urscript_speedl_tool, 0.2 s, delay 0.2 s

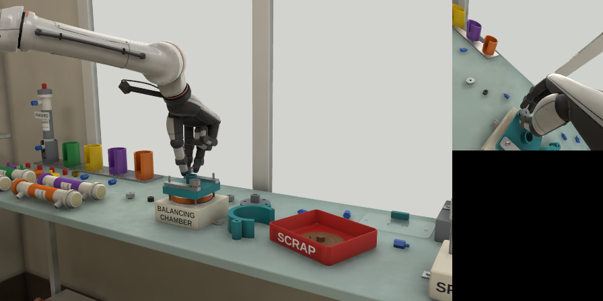R -99 255 1119, 1 100 0, 39 -1 92, 15, tips 21 47 176, 34 84 178, 9 84 178, -14 61 79, -31 59 72. Camera 375, 0 19 98, 100 1 0

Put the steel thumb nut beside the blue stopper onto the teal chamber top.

speedl(in_tool([0.000, 0.000, 0.000, 0.00, 0.00, 0.00]), a=5)
rq_move(213)
set_thumb([0.000, -0.010, 0.000])
set_index([0.001, 0.014, 0.001])
set_middle([0.000, 0.014, 0.001])
set_ring([0.000, 0.000, 0.000])
set_little([0.000, 0.000, 0.000])
